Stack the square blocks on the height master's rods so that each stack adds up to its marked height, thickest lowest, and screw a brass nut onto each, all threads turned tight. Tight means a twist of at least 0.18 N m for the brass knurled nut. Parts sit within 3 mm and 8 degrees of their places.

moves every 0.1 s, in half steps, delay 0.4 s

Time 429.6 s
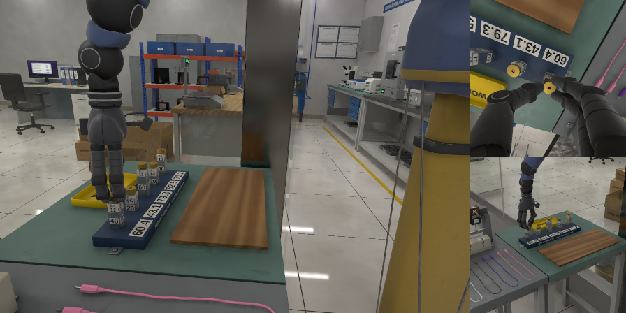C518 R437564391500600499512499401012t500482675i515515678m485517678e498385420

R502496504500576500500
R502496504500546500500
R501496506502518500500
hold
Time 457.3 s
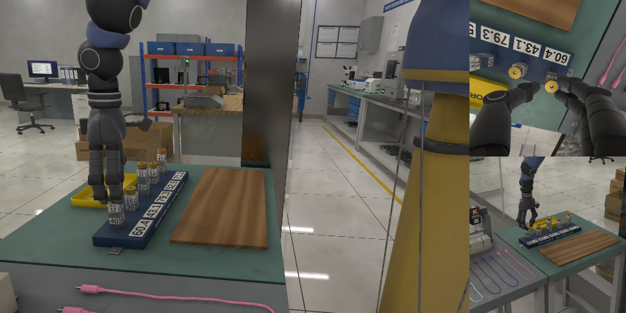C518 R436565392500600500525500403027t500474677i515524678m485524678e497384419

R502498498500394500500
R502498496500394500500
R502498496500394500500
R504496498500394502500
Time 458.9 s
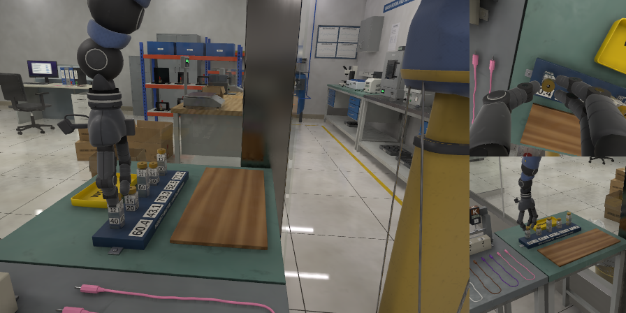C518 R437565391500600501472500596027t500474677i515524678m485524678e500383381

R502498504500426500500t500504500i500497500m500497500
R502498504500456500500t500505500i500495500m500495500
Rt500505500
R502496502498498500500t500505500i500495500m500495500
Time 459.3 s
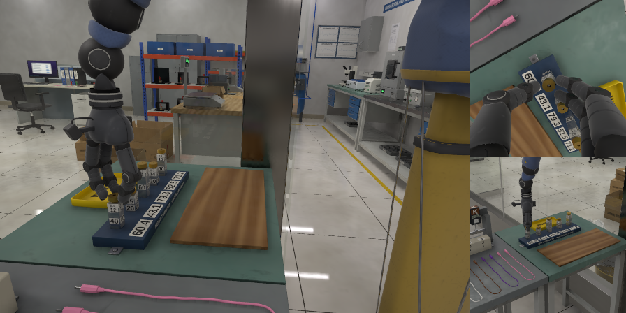C518 R438564392500600500410500543027t500474677i515524678m485524678e502386371

Rt500502500i500499500m500495500
Rt500500499i500501500m500495500
Rt500500499m500495500
Rm500495500
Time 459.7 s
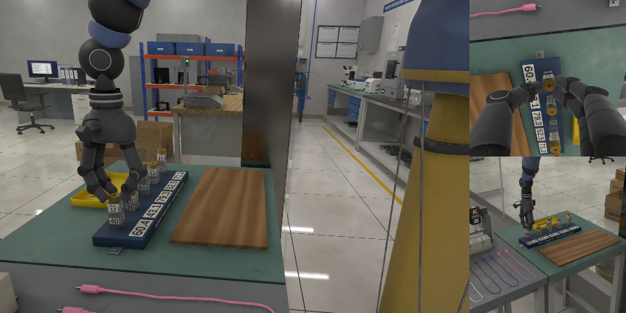C518 R438565392500600500403500524018t500479677i515520678m485519678e502387369

Ri500499500m500495500
Rt500504499i500496499m500498499
Rt500510496i500491497m500494497
Rt500513495i500490496m500492496
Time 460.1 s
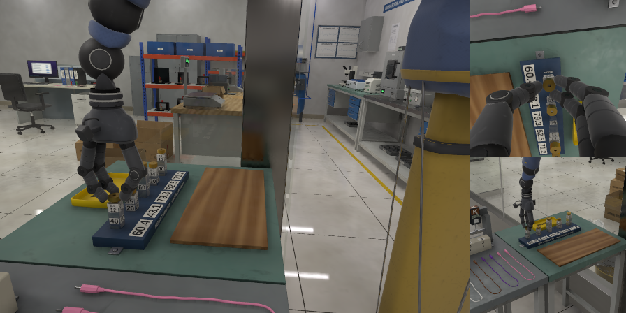C518 R438564392500600500403500524016t500479677i515521678m485514678e502387369

R502496502500504500500t500514494i500489496m500490495
R502496500500526500500t500516493i500488495m500489495
R502496500500552502500i500488496
R502496500500578502500
R500494500500594500500t500519492i500485495m500487494
R498496500500602500500t500522490i500483493m500485493
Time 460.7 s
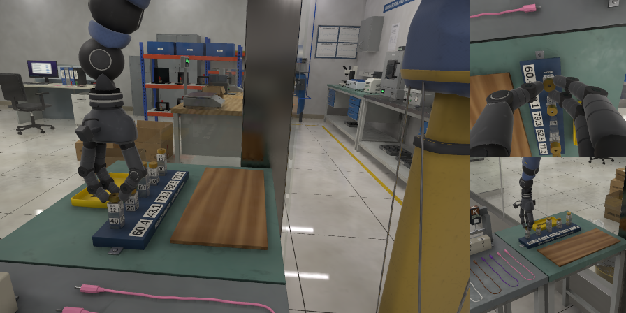C518 R438565392501600500403501526012t500481676i515519678m485512677e502387369

R498496500500606500500t500523490i500483493m500484493
R498494500500606500500
R496496502500604500500
R496496504500604502500
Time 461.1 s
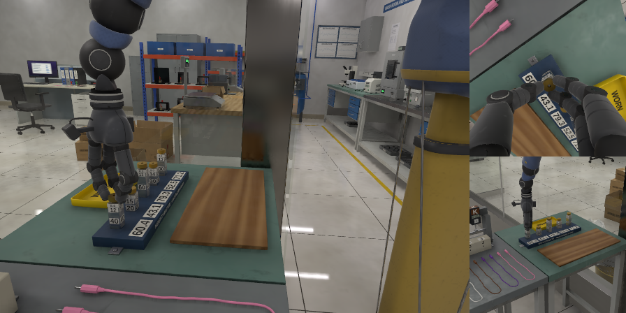C518 R438565391500600500430500571011t500481676i515518678m485511677e501384374

R496496504500606502500
R494496505500606500500
R494496505500604500500
R495496508502604500500
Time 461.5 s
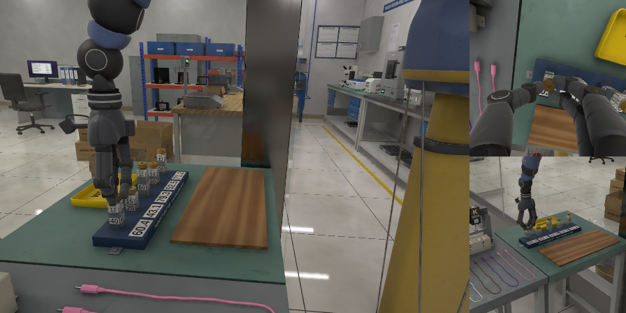C518 R437565390501600500501500600010t500482676i515517677m485511677e500383383

R495496510502606500500
R497496510500606500500
R497496512500606500500
R499496512500604500500
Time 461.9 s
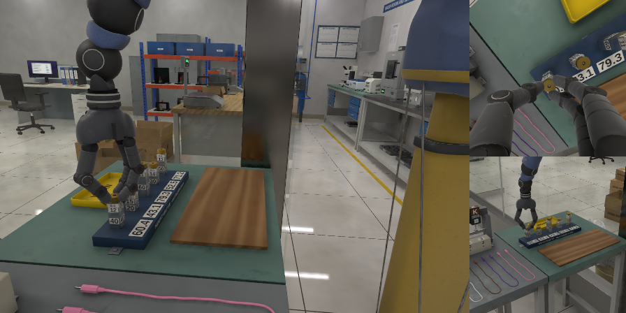C518 R437565390500600499571500570010t500482676i515518677m485512677e499382392

R501496514502604500500e492520546
R503496514502606500500t500521490i500482493m500482492
R503496514500606500500
R505496512500604498500
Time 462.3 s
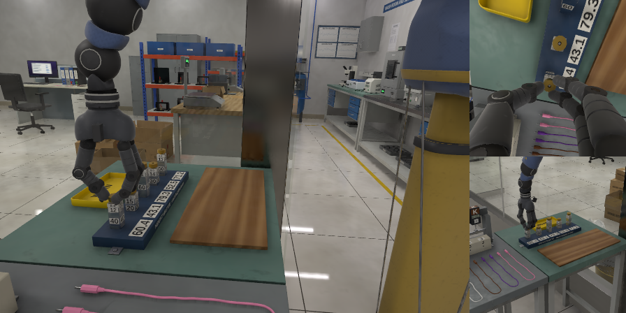C518 R436565390500600499600500499010t500483675i515518677m485512677e498382401

R505496512500604498500
R507496513502602500500
R507496511502588500500
R505496510500568498500t500519491m500480491
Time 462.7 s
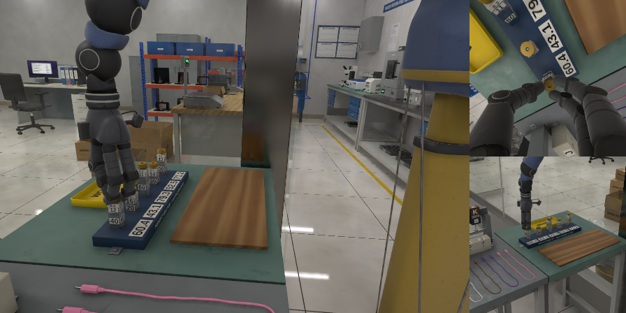C518 R436565391500600499570500428010t500483675i515519678m485513678e497383411

R505496510500558498500
R505498508502556500500
R505498508502556500500i500481492m500478490
R505498508500556500500
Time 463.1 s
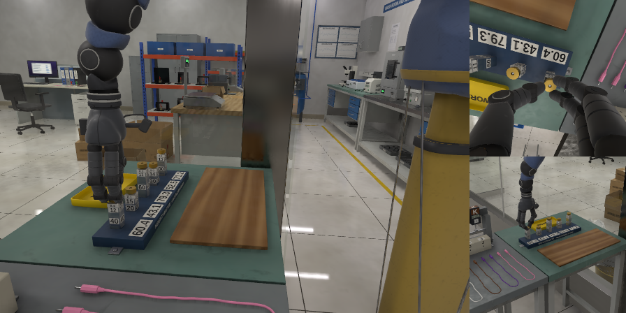C518 R436565392500600500504500400010t500484675i515519678m485514678e497385420

R503498508500556500500
R503498508500554500500
R503498508500536500500t500517493m500476489
hold
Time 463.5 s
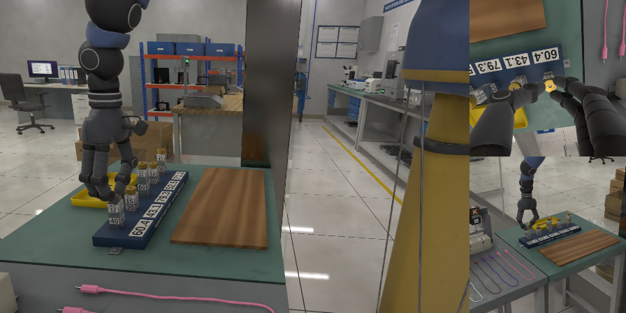C518 R437564392500600500463500407009t500485674i515519678m485515678e497387425

Rt500515493i500485494m500482492
Rt500511495i500488495m500485493
Rt500509496i500490496m500487494
Rt500504498i500493497m500491496
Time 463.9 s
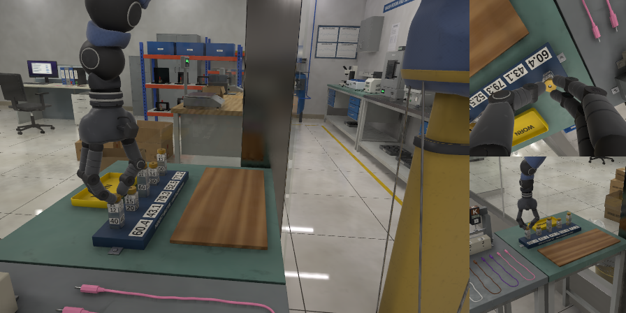C518 R437564392500600500434500425009t500486674i515518678m485516679e498389430

Rt500495501i500500499m500500498
Rt500488502i500506500m500507499
Rt500487503i500507500m500508499
Rm500508500
R502496504t500496501i500502500m500504500
R504486502
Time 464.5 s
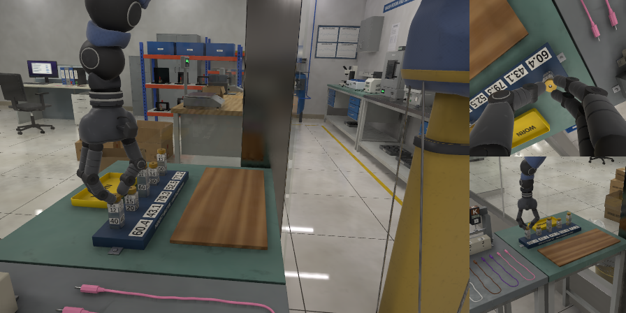C518 R437564392500600499433500426013t500484674i515520678m485518678e498389430

R504474500
R504452500t500501500i500499500
R502432500i500498500
R502412502
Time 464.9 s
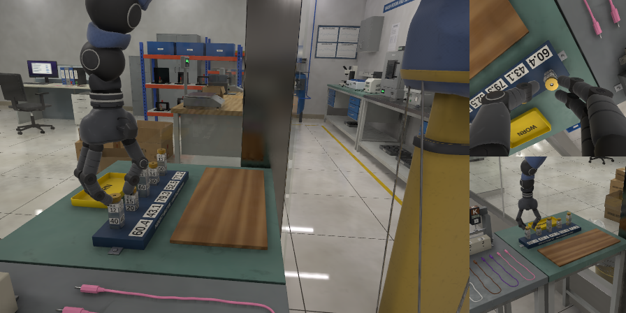C518 R437565393500600500433500426032t500473677i515527678m485526678e498389430

R502402498
R502406500
R502418500
R500440498
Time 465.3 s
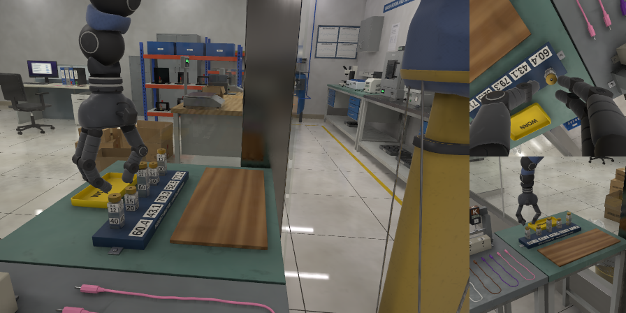C518 R437553393500600500433500426031t500473677i515526678m485526678e502379435

R502464498
R502484498
R502494498
hold
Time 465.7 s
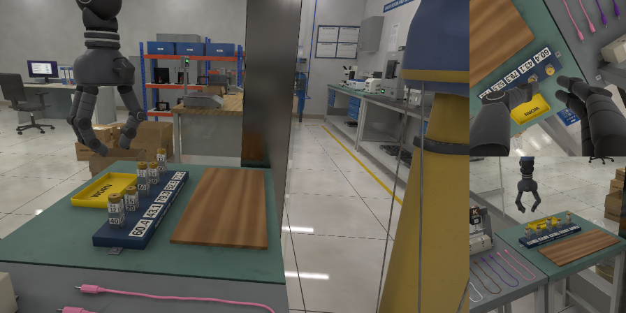C518 R437536393499600500433499426030t500473677i515526678m485526678e506370438

hold
R504496500
hold
hold
